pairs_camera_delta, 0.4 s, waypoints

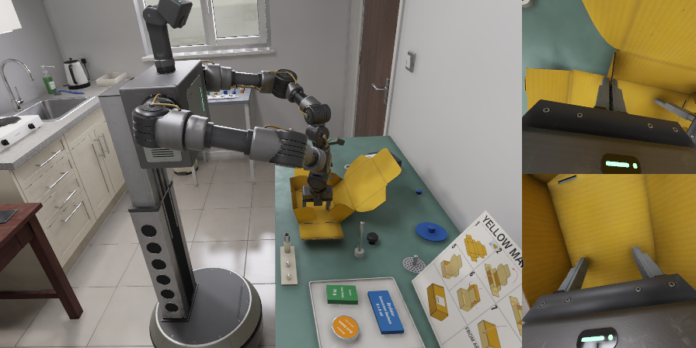R 221 133 1364, 7 61 79, 100 -4 -6, 80. L 296 8 1455, 34 82 47, -3 51 -86, 3. Base. Camera 829, -7 -86 -50

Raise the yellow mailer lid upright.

R: position x=+3 y=+12 z=+7 rotation rx=-0.1 ry=+0.5 rz=+0.4 grip=+1 | L: position x=-37 y=+28 z=+16 rotation rx=+0.0 ry=-0.4 rz=+2.7 grip=+1 | base forward=+0 left=+0 turn_left=+0.0
